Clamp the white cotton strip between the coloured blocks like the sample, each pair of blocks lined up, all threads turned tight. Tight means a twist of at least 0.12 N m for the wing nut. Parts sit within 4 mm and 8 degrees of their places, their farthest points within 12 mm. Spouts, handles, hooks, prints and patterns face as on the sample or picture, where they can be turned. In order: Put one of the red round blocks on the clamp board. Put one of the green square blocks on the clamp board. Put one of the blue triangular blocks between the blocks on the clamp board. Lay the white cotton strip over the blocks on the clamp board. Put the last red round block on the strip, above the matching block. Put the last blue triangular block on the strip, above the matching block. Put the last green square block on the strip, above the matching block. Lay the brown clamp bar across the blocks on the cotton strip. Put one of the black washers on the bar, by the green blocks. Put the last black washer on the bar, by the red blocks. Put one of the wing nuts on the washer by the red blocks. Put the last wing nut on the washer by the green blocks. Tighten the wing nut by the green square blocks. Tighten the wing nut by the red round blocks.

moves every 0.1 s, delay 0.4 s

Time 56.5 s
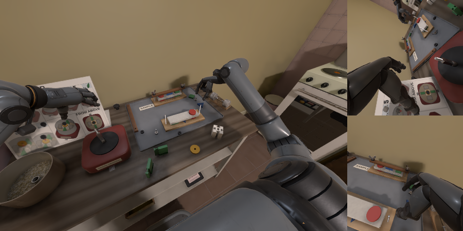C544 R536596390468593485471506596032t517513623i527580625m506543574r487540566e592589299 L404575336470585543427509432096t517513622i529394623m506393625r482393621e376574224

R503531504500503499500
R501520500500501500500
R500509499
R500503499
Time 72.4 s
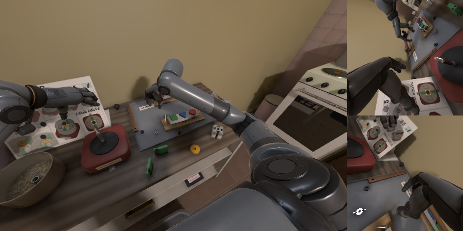C544 R471595365503600504415501553027t516517624i526576626m506544575r487540567e567584319 L404575336470585543427509432096t517513622i529394623m506393625r482393621e376574224

R478509503508483499500
R478510503508484500500
R478509504508484500500
R478510503508483500500
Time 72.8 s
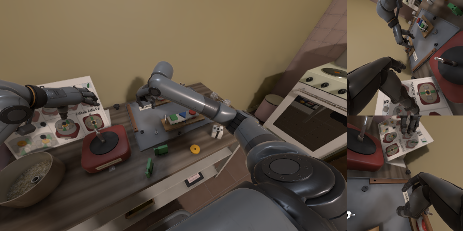C544 R461598367505599516404500529027t516517624i526576626m506544575r487540567e560582322 L404575336470585543427509432096t517513622i529394623m506393625r482393621e376574224

R478511503508483501500
R478512503508483502500
R478513504508483502500
R480514504507484502500
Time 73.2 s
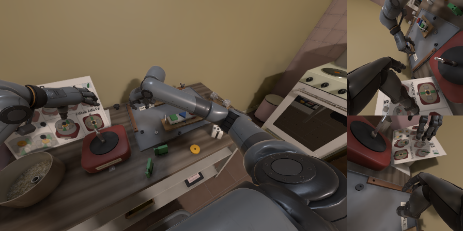C544 R451602369500596529400499504027t516517624i526576626m506544575r487540567e554582324 L404575336470585543427509432096t517513622i529394623m506393625r482393621e376574224

R482515503506485502500
R486514502505489502500
R493514501503494502500
R498511500
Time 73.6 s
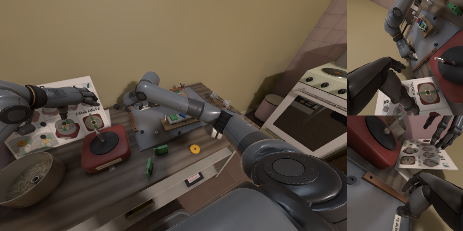C544 R440607371489592539403498478027t516517624i526576626m506544575r487540567e548582324 L404575336470585543427509432096t517513622i529394623m506393625r482393621e376574224

R500505500
hold
hold
R500503500
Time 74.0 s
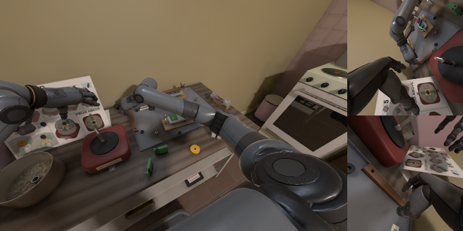C544 R435614372481589542407497464027t516517624i526576626m506544575r487540567e545583324 L404575336470585543427509432096t517513622i529394623m506393625r482393621e376574224

R500506500
R500506499
R500504500
R502502500
R503502501
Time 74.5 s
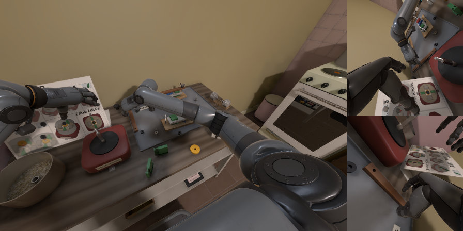C544 R435615372481589542407497464027t516517624i526576626m506544575r487540567e544584324 L404575336470585543427509432096t517513622i529394623m506393625r482393621e376574224

R506502503
R508501504
R510500504501500500500
R511500505i500498499
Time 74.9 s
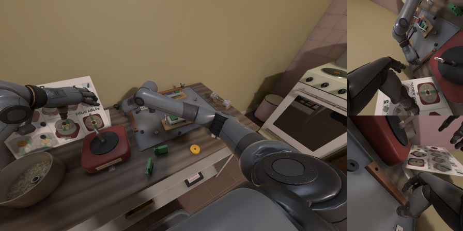C544 R435617372481589542407497464027t516517624i526576626m506544575r487540567e545585323 L404575336470585543427509432096t517513622i529394623m506393625r482393621e376574224

R511500505i500494499
R511500505i499491499
R509500504i499492499
R506499503i499491499 L501500500
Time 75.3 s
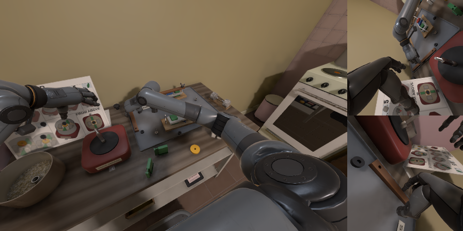C544 R438617373481588543407497464029t516517624i527580626m506544575r487540567e547585323 L404575336470585543427509432096t517513622i529394623m506393625r482393621e376574224

R503495502i499491499
R501492501499500501500i499492499
R499493499498501503500i500495499
R496497496498501505500i500503500
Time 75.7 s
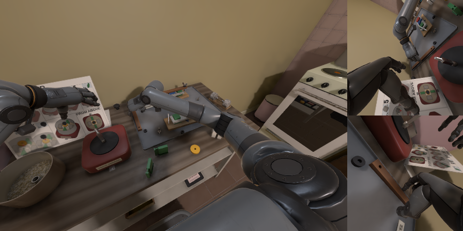C544 R442617375481588543407497464028t516517624i526579625m506544575r487540567e550585323 L404575336470585543427509432096t517513622i529394623m506393625r482393621e376574224

R495500496498501505500t501501500i501505501
R496501498499501504500
hold
hold
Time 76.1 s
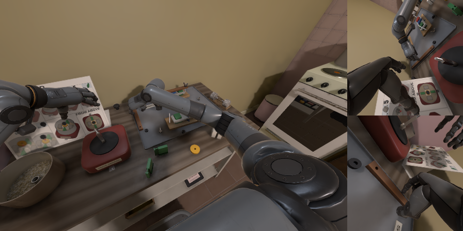C544 R442615375479589542407495465024t516517624i526570624m506544575r487540567e550585323 L404575336470585543427509432096t517513622i529394623m506393625r482393621e376574224

hold
R503502501
R505505503499500501500
R505505503
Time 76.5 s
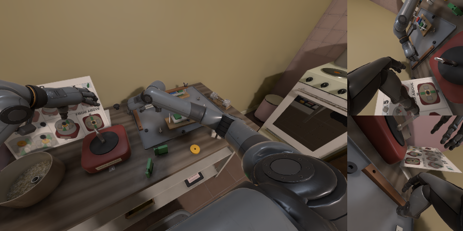C544 R441615374475588540407489466025t517517624i526575625m506544575r487540567e551586322 L404575336470585543427509432096t517513622i529394623m506393625r482393621e376574224

R505504502
R504503501
R504502502
R506501503
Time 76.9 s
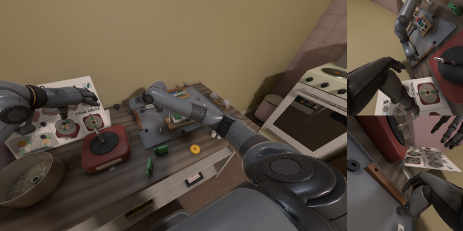C544 R442617375474588540407488466025t517517624i526575625m506544575r487540567e552587322 L404575336470585543427509432096t517513622i529394623m506393625r482393621e376574224

R508502503
R507501503
R505501502
R503500502
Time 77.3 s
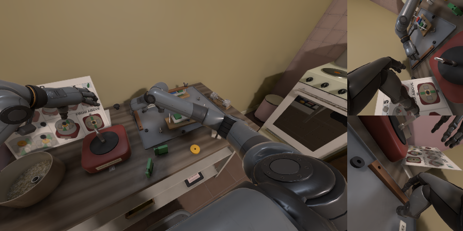C544 R444618376474588540407488466026t517517624i526575625m506544575r487540567e553587321 L404575336470585543427509432096t517513622i529394623m506393625r482393621e376574224

R501499500
R497497498
R494497497
R494497497
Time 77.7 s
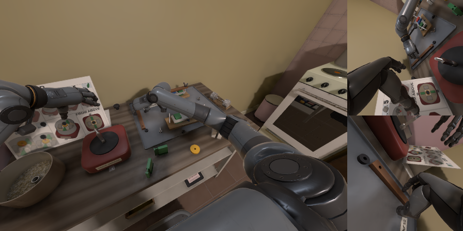C544 R446618377474588539407488466026t517517624i526575625m506544575r487540567e555587321 L404575336470585543427509432096t517513622i529394623m506393625r482393621e376574224

R495498497
hold
hold
hold
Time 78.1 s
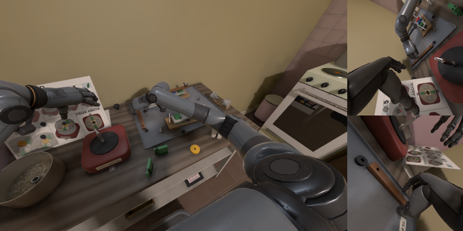C544 R445617376474588539407488466026t517517624i526575625m506544575r487540567e554587321 L404575336470585543427509432096t517513622i529394623m506393625r482393621e376574224

hold
R500502500500502499500t500503500i500497500
R500504500500504499500t500506500i500495500
R499505499i500494500
R500505500t500510498i499490498m500500499r500500499
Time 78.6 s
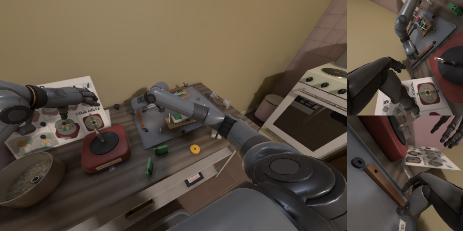C544 R444617376474588539407488466026t517517624i526575625m506544575r487540567e553587321 L404575336470585543427509432096t517513622i529394623m506393625r482393621e376574224

R500504500t500501500i500498500m500500501r500500501
R500502500m500500501r500500501
hold
Rt500499500
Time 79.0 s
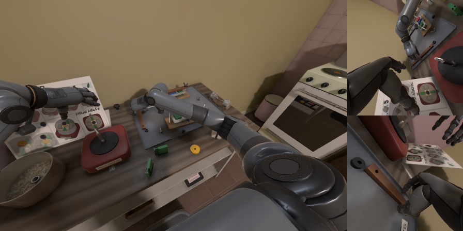C544 R444619376476588540405489470017t517523624i526570625m506544575r487540567e553588321 L404575336470585543427509432096t517513622i529394623m506393625r482393621e376574224

R501500500r500500499
hold
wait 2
Rt500504500i500494500
hold
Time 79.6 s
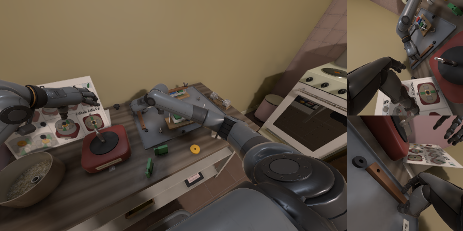C544 R444620376476588540405489470016t517524623i525569625m506544575r487540567e553588321 L404575336470585543427509432096t517513622i529394623m506393625r482393621e376574224

R499500500t500504500i500494500
Rt500504500i500494500
Rt500501500i500494500
Rt500502499i500496498m500500499
Rt501508498i500492497m500500497r500500498
Rt501514496i499489495r500500497
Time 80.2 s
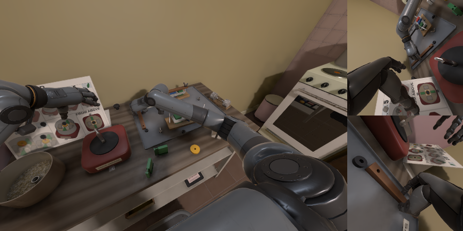C544 R444620376476588540405489470010t517527623i525563625m506544575r487540566e553588321 L404575336470585543427509432096t517513622i529394623m506393625r482393621e376574224

R500495500m500500497r500500497
R500487500t502513497i499488496m500500497r500500497
R500476500m500500497r500500497
R500465499t504512497m500500497r500500497
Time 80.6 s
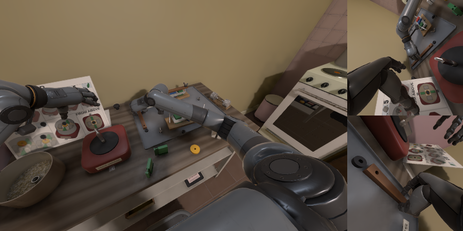C544 R444620376476588540405489470008t517527623i525560625m506544574r487540566e553588321 L404575336470585543427509432096t517513622i529394623m506393625r482393621e376574224

R504457498500502500500m500500497r500500497
R510455498500507500500
R517462497500511500500m500500497r500501497
R523473497500515500500
